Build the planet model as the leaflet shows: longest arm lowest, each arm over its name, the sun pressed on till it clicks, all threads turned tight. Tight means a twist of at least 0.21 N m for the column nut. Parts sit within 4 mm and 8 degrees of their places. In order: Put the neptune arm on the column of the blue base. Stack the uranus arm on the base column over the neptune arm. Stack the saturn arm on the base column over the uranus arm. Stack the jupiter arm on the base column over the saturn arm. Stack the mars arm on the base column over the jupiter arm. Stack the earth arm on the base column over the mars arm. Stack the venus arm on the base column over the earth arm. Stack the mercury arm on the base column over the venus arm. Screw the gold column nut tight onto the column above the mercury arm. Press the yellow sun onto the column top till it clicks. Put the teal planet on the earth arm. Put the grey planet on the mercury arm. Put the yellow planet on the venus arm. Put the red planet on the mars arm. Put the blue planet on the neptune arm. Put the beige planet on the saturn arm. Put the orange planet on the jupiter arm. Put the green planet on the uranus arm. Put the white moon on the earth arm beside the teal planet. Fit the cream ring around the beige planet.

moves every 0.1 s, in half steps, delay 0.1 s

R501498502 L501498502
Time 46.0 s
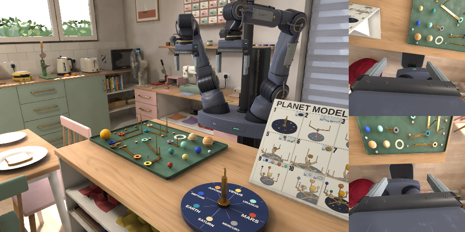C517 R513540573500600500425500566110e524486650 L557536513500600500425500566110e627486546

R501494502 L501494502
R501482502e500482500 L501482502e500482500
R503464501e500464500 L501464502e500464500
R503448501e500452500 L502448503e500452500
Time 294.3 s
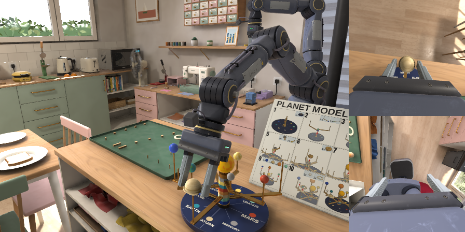C517 R605520608500600500548500588110e683467615 L508584378473591470425499566055e573506453

L504468502
L506438506
L507416522502500499500
L511418541502500496500
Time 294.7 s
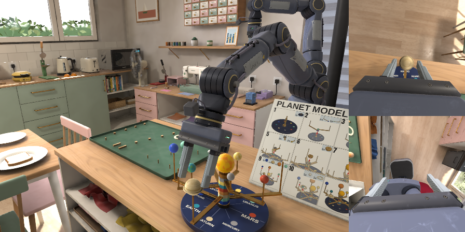C517 R605520608500600500548500588110e683467615 L509574379473591470425499566055e575501455

L515438569504500495500
L522460594506500494505
L526482618507500493500
L526494629509500492500
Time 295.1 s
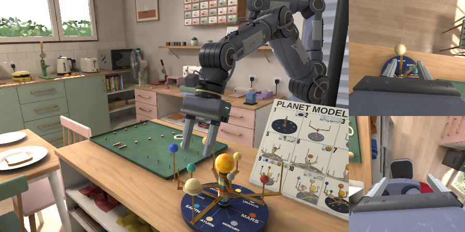C517 R605520608500600500548500588110e682467615 L512565397476593473425500566060e580487465

L527502634511500491500
L527502634512500492500
L528506628509500492500
L527512631509500492500
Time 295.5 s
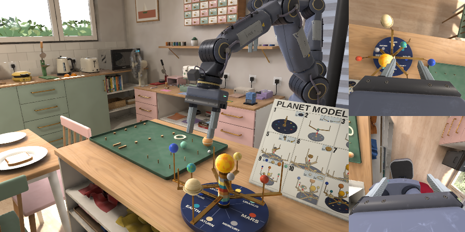C517 R605520608500600500548500588110e682467615 L517566424481596479425500566060e588477475

L528520633509500492500
L528524628509500492500
L526530625510500493500
L525536623510500493500
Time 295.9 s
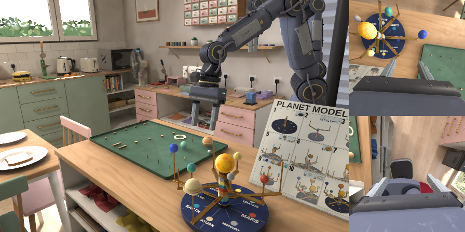C517 R605520608500600500548500588110e682467615 L522571450487598485425500566060e594473480

L525542620509500492500
L525546620509500492500
L524552619508500494500
L525558620508500494500
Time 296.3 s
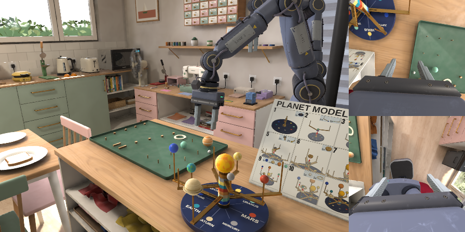C517 R605520608500600500548500588110e682467615 L526581475492599491425500566060e592473485

L524560619509500492500
L525560620509500492500
L525558616510500493500
L523556614508500494500
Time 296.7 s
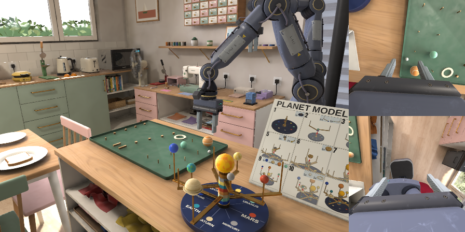C517 R605520608500600500548500588110e682467615 L531593499497600496425500566060e584476494

L519546593507500496500
L516536571505502497500
L510518537503500498500
hold
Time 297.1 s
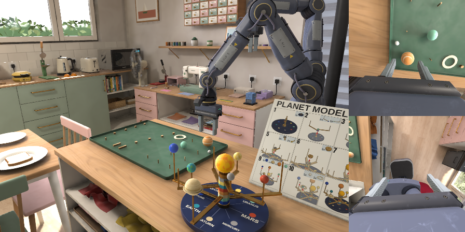C517 R605520608500600500548500588110e683467615 L534601514500600499425500566060e579479502

L501498502
hold
L502502499
L501522497
L501544497
